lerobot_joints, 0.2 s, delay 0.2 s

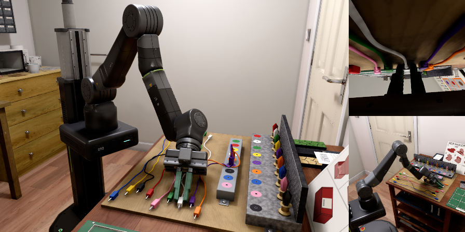R joints 1 58 88 -98 42 -42, 723 -149 24, 49 -67 -56, 81 59 0, 11. Torso joints 391. Camera 1119 -547 407, -69 66 -30, 69 73 0
{"j1.pos": 0.9, "j2.pos": 58.1, "j3.pos": 87.6, "j4.pos": -98.2, "j5.pos": 41.9, "j6.pos": -42.4, "grip.pos": 10, "t1.pos": 390.7}

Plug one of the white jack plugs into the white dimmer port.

{"j1.pos": 0.6, "j2.pos": 57.5, "j3.pos": 87.8, "j4.pos": -97.4, "j5.pos": 42.0, "j6.pos": -43.0, "grip.pos": 0, "t1.pos": 390.8}
